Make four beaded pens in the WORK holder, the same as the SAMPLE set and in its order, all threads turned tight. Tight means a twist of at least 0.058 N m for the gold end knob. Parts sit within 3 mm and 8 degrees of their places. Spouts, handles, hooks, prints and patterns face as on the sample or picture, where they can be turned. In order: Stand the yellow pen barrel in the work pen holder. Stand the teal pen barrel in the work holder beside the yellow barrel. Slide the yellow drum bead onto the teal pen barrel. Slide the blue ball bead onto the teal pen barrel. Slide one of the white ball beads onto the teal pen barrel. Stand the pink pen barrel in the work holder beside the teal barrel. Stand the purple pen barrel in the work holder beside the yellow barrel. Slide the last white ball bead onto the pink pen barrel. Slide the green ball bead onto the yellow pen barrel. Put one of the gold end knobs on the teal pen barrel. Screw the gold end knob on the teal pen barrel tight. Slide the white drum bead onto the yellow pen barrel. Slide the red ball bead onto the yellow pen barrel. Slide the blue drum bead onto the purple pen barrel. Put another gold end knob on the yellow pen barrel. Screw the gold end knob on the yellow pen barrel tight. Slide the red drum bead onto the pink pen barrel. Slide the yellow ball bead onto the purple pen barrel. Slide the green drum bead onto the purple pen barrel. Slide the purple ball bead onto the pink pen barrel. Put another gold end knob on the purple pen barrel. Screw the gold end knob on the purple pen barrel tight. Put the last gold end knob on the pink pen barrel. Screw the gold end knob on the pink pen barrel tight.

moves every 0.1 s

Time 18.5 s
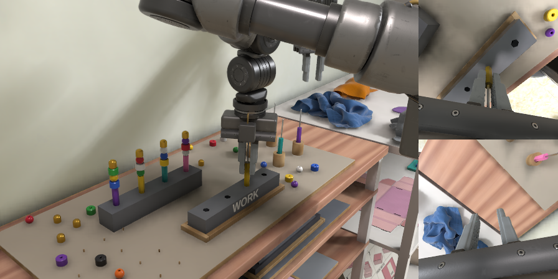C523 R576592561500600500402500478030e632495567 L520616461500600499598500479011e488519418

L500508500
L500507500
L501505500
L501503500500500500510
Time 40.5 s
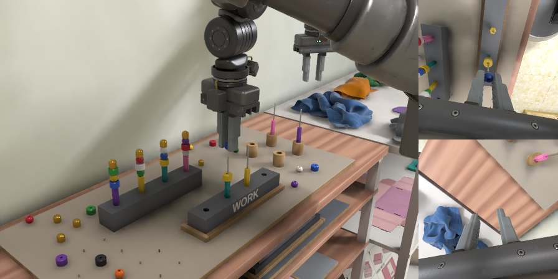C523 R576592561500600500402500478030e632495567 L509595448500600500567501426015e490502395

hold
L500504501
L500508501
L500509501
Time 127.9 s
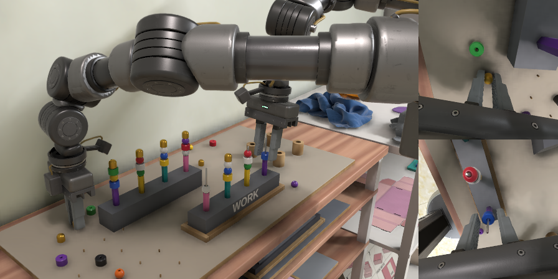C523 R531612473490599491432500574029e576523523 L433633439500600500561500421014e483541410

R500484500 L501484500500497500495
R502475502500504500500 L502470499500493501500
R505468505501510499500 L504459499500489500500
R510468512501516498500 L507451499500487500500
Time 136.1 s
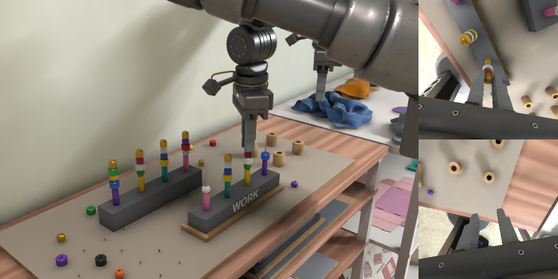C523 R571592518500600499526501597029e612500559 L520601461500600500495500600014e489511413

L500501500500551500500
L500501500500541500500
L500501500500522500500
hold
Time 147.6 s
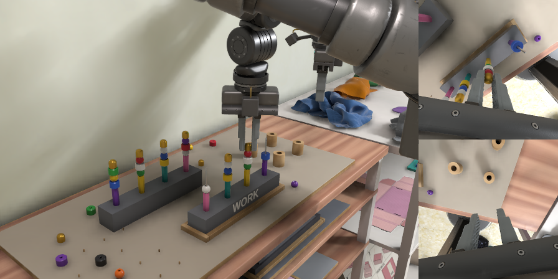C523 R571592518500600499526501597029e612500559 L520601461500600500598500481014e490507414

L500499500500555500500
L500500500500555500500e501498501
L500500500500554500500
L500500500500555500500
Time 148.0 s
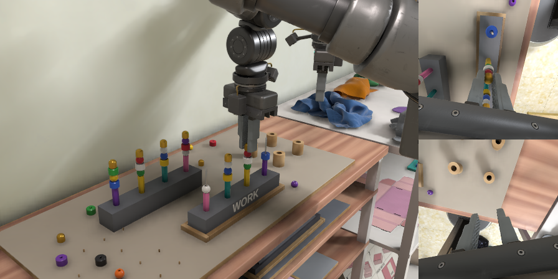C523 R571592518500600499526501597029e612500559 L520601461500600500554500416014e490507414

L500500500500555500500
L500500500500555500500e501497501
L500500500501555500500
L500499500501555500500
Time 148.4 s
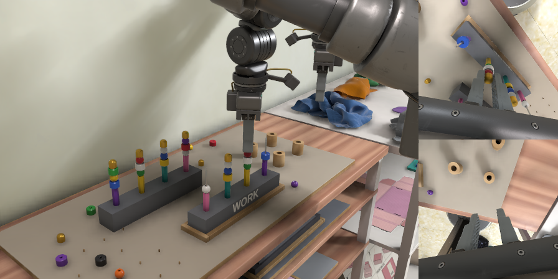C523 R571592518500600499526501597029e612500559 L520601461501600500476500403014e490506414

L500499500500555500500e501497500
L500500500500555500500
L500500500501555500500
L500500500501555500500e501498500
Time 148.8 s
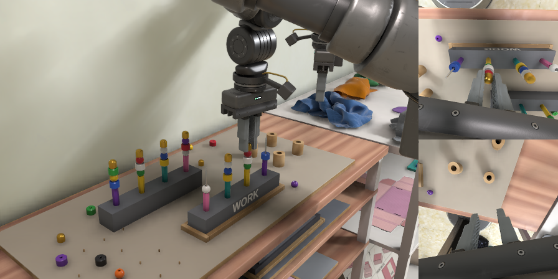C523 R571592518500600499526501597029e612500559 L520601461500600500413500451014e490506414

L500500500500556500500
L500500501500556500500
L500500501500554500500
L500499500501554500500e501497498
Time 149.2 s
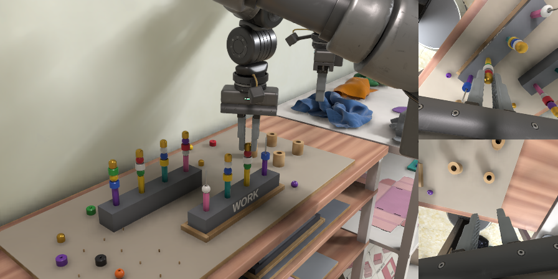C523 R571592518500600499526501597029e612500559 L520601461500600499405500530014e491506414

L500499500501555500500
L500500500500556500500
L500500500500556500500e501498501
L500500500500555500500
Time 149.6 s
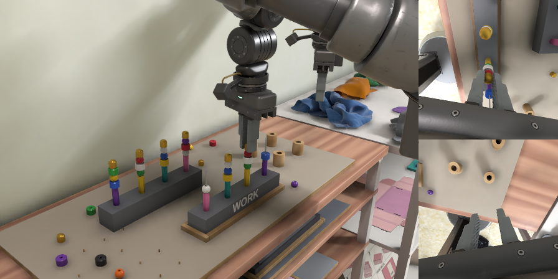C523 R571592518500600499526501597029e612500559 L520601461500600500456500590014e491505414

L500500500500555500500
L500500500500554500500e501498500
L500500500500552500510
L500499500500538500509
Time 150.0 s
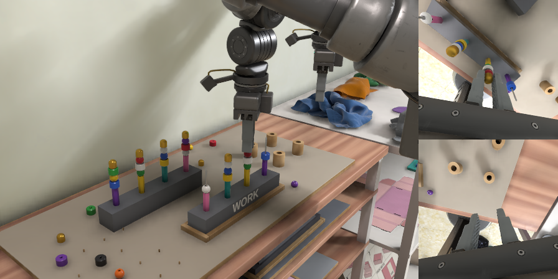C523 R571592518500600499526501597029e612501559 L520601461500600500534500594014e491504414

hold
L500500500500485500500
L500500500500459500500e500500500
L500500500500448500500
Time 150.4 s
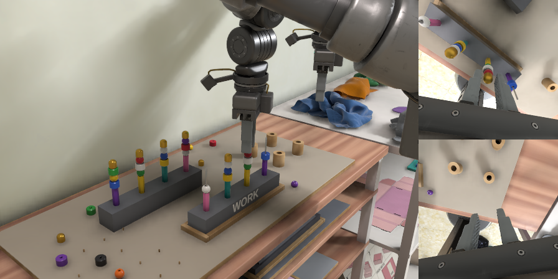C523 R571592518500600499526501597029e612500559 L520601461500600500520500598023e491504414

L500500500500446500500
L500500500500446500500e500500500
L500500500500445500500
L500500500500445500500
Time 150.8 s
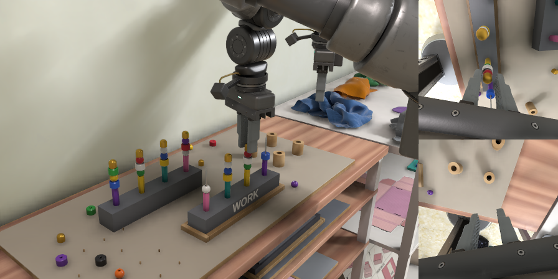C523 R571592518500600499526501597029e612500559 L520601461500600500443500582023e491505414

L501500500500445500500
L500499500500445501500e501499501
L500500500500446501500
L500500500500446500500
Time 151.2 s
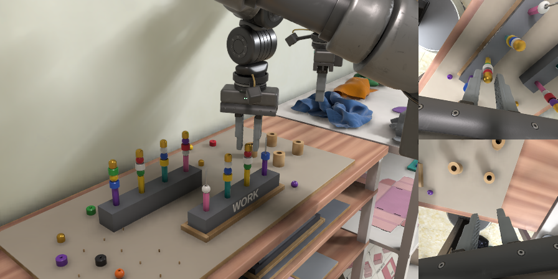C523 R571592518500600499526501597029e612501559 L520601461500600500401500516023e491505414

L500500500500445500500e499500500
L500500500500445500500
L501500500500445500500
L501500500500446500500e500500500
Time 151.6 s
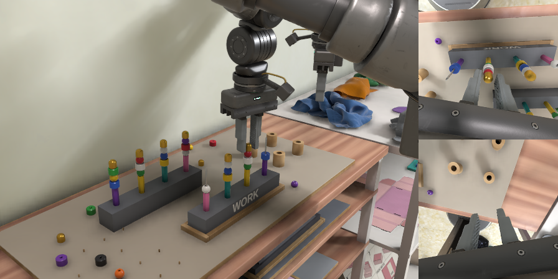C523 R571592518500600499526501597029e612500559 L520601461500600500421500439023e490506414

L500500500500445500500
L500499500500445500500
L500500500500445500500
L500500499499446500500e501499501
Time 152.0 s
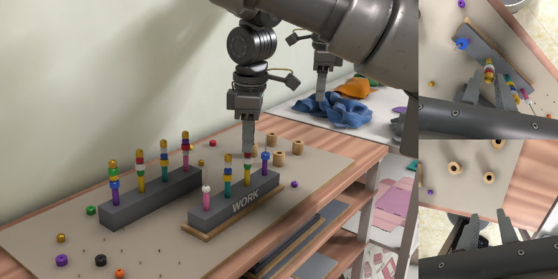C523 R571592518500600499526501597029e612500559 L520601461500600500489500401023e490507414

L500500500499445500500
L500499500500446500500
L500500500500446500500e500501500
L500500500500446500500
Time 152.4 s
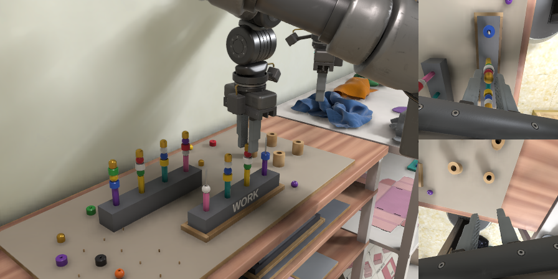C523 R571592518500600499526501597029e612500559 L520601461500600500565500424023e490507414

L500500500500445500500
L501500500500445500500e500501500
L501500500500446500500
L500500500500446500500
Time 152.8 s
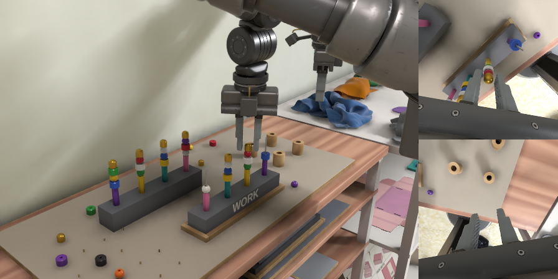C523 R571592518500600499526501597029e612501559 L520601461500600500600500495023e490507414

L500500500500449500500e500500500
L500500500500467500500
hold
hold
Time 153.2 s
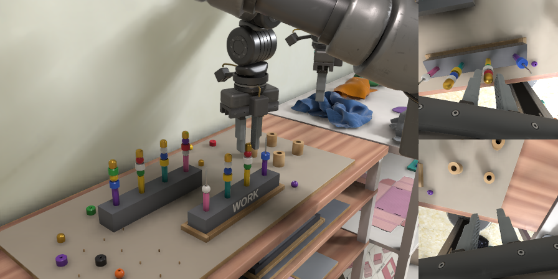C523 R571592518500600499526501597029e612500559 L520601461500600500591500542023e490507414

hold
hold
L500499500499503500486
L500499500499507500500
L500499500500517500500
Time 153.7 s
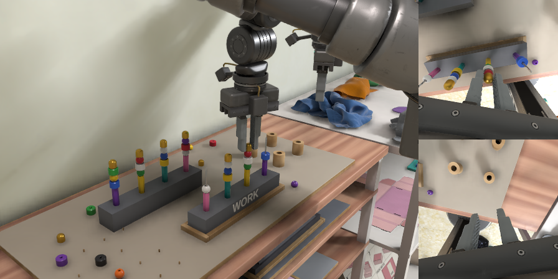C523 R571592518500600499526501597029e612500559 L520601461500600499593500538014e490507414

L500500500500529500500
L500500500500542500500
L500500500500551500494e501497501
L500500499500554500500
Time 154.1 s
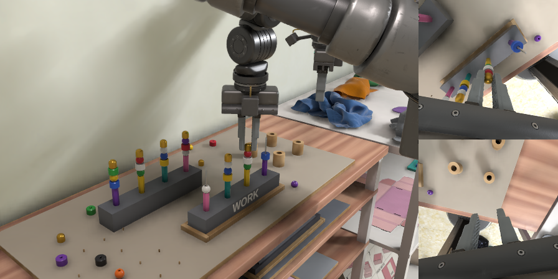C523 R571592518500600499526501597029e612500559 L520601461500600500598500481014e490507414

L500500500500555500500
L500500500500554500500e501498501
L500500500500554500500
L500500500500555500500
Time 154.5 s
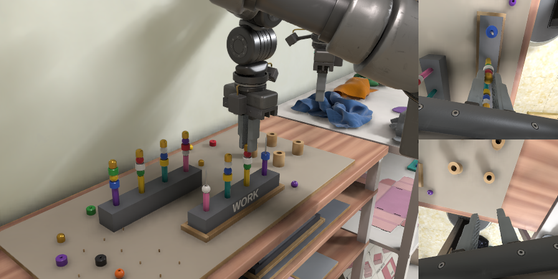C523 R571592518500600499526501597029e612500559 L520601461500600500554500416014e490507414

L500500500500555500500e501498500
L500500500500555500500
L500500500500555500500
L500500500500555500500e500498500
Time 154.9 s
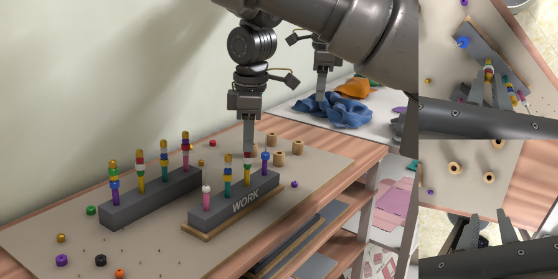C523 R571592518500600499526501597029e612500559 L520601461500600499476499403014e491506414

L500500500500555500500
L500500500500555500500
L500500500500555500500e500497499
L500500500500555500500
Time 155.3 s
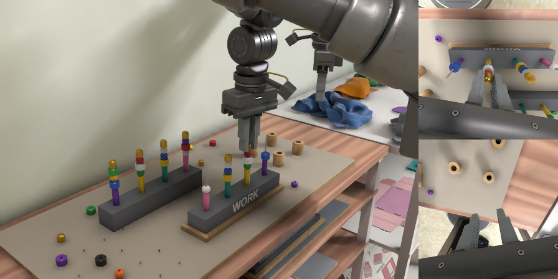C523 R571592518500600499526501597029e612500559 L520601461500600499413499451014e491506415

L500499500500554500500
L500499500500555499500e501498499
L499500500500553499500
L500500500500541500500
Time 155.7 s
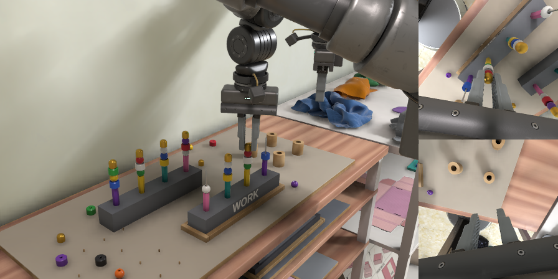C523 R571592518500600499526501597029e612501559 L520601461500600499404500529014e491505414

L500500500500526500500
L500500500500519500500
L500500500500518500500
L500500500500518500500
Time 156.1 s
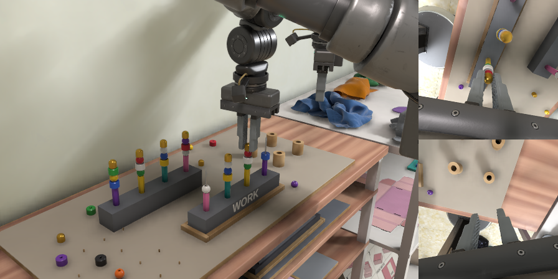C523 R571592518500600499526501597029e612500559 L520601461500600499419500559014e491505415

L500500500500520500500e501497501
L500500500500533500500
L500500500500544500500
L500500500500539500500
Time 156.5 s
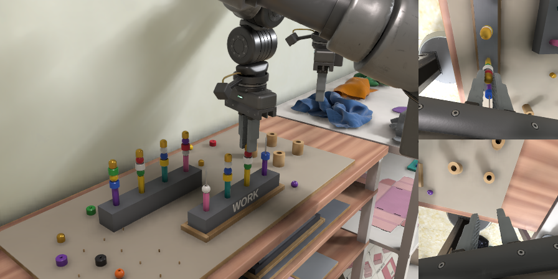C523 R571592518500600499526501597029e612500559 L520601461500600499455501589014e491505415

L500500500500527500500e501497500
L500500500500520500500
L500499500500518500500
L500499500500518500500
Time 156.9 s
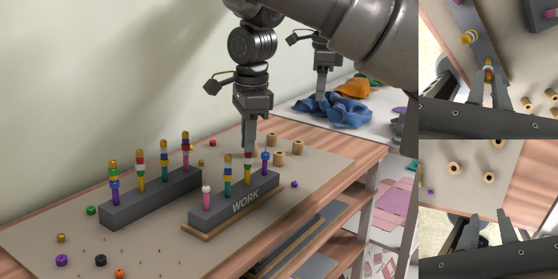C523 R571592518500600499526501597029e612500559 L520601461500600499488501599014e491504415

L500499500500518500500
L500499500500518500500
L501500500500518500500
L500500500500494500500
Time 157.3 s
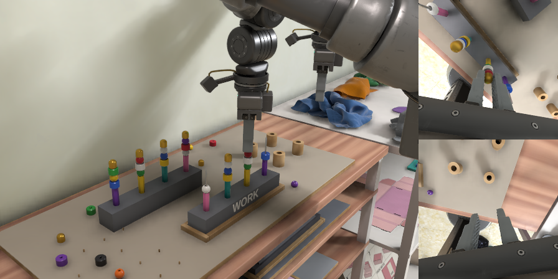C523 R571592518500600499526501597029e612500559 L520601461500600500514501599014e491504415

hold
L500500500
hold
hold
L500500500500499500510
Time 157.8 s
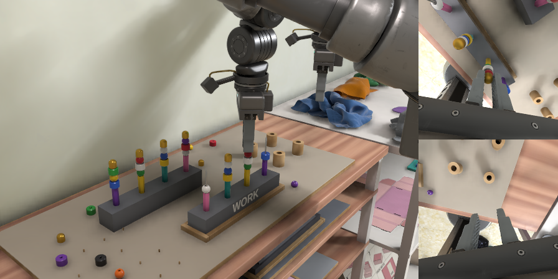C523 R571592518500600499526501597029e612500559 L520601461500600499503501600014e491505415

L500500500500494500509
L500500500500477500500
L500499500500460500500e501498500
L500499500500452501500
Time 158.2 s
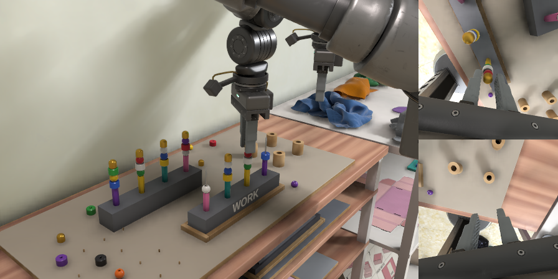C523 R571592518500600499526501597029e612500559 L520601461500600499471501596023e491505415

L501500500500450501500
L501500500500449500500
L500500500501450500500e500500499
L500500500501450501500
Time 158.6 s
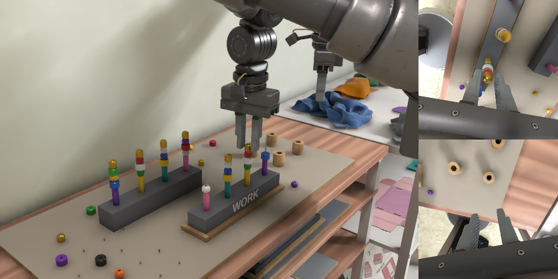C523 R571592518500600499526501597029e612500559 L520601461500600499414500550023e491505414

L500500500500453501500
L500500500500470500500
L500500500500489500500
hold
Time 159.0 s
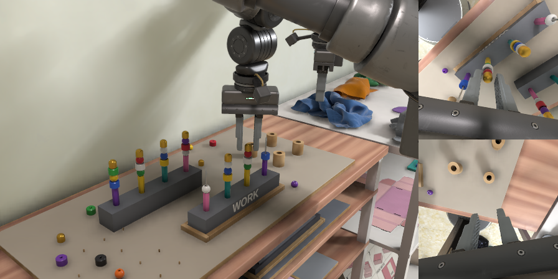C523 R571592518500600499526501597029e612500559 L520601461500600499400500508023e491506414

L500500500500500500500
L501500500500501500486
L501499500500503500500
L501499500501507500500
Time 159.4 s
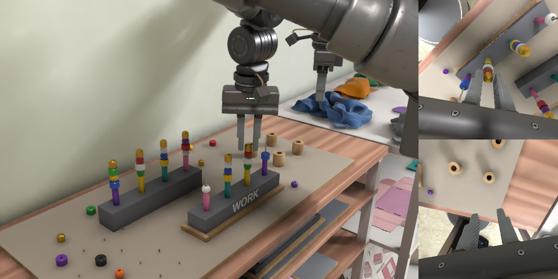C523 R571592518500600499526501597029e612500559 L520601461500600499401500511015e491506415

L500500500501517499500
L500500499500529499500e501498499
L500500500500541500500
L501500500500547500494
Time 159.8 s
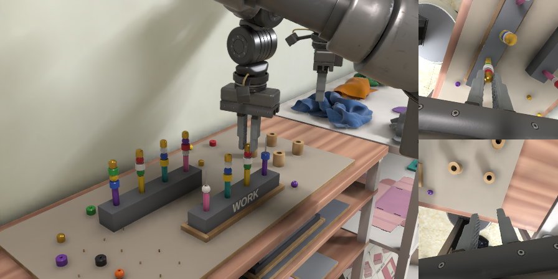C523 R571592518500600499526501597029e612500559 L520601461500600500417500555014e491505414

L500500500500492500500
hold
hold
hold
hold
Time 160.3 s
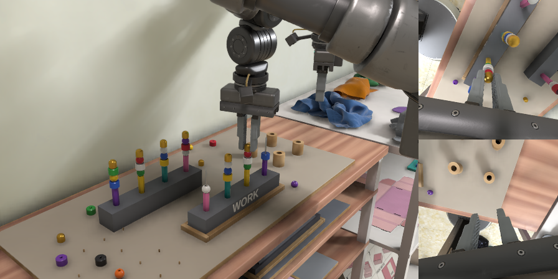C523 R571592518500600499526501597029e612500559 L520601461500600500409500542014e490506414

L500500500500503500500e502496501
L500500500500506500511
hold
hold
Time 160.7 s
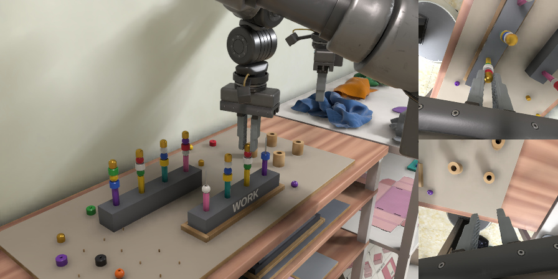C523 R571592518500600499526501597029e612500559 L520601461500600500411500546018e491505414

hold
L500500500500497500500
L500500500500480500500
L500499500500462500500
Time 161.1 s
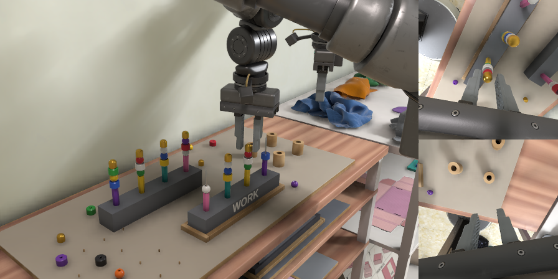C523 R571592518500600499526501597029e612500559 L520601461500600500406500535025e491505414

L501499500500453500500
L501500500500451500500e500500501
L500500500500450500500
L500500500500450500500
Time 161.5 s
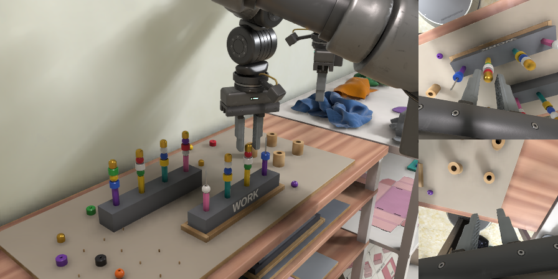C523 R571592518500600499526501597029e612500559 L520601461500600500406500465025e490506414

L500500500500451500500e500500499
L500500499500451500500
L500500500499451500500
L500500500499450500500
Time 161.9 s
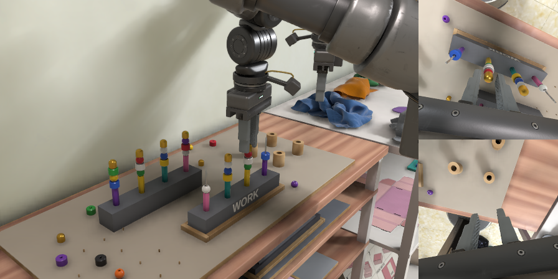C523 R571592518500600499526501597029e612500559 L520601461500600500454500411025e490507414

L500500500500451500500e501499501
L501500500500451500500
L501500500500451500500
L500500500500451500500
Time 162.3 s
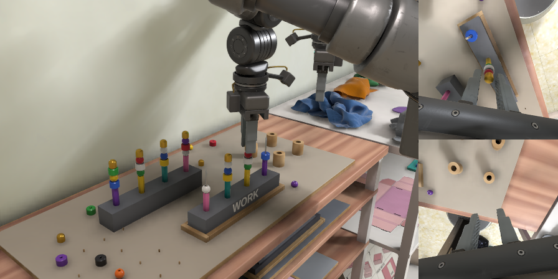C523 R571592518500600499526501597029e612500559 L520601461500600500524500403025e490507414

L500499500500451500500e500499499
L500498500500453500508
L500491502500468501500
L499484506500484500500
